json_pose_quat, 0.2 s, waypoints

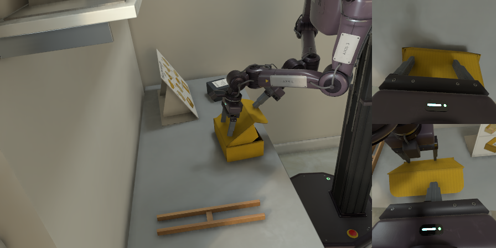R 348 11 164, 73 16 -66, 22 -98 0, 0. L 479 87 115, 24 5 -97, 22 -98 0, 100. Base. Camera 474 1177 850, 13 -83 -54, -99 -7 -13
{"right": {"position": [0.348, 0.011, 0.164], "rotation": [0.045, -0.905, -0.099, -0.410], "gripper": 0.000}, "left": {"position": [0.479, 0.087, 0.115], "rotation": [0.014, -0.987, -0.109, -0.121], "gripper": 0.100}, "base": [0.000, 0.000, 0.000]}

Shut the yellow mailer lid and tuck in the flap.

{"right": {"position": [0.356, 0.012, 0.147], "rotation": [0.050, -0.885, -0.096, -0.453]}, "left": {"position": [0.478, 0.088, 0.112], "rotation": [0.015, -0.987, -0.108, -0.120]}}
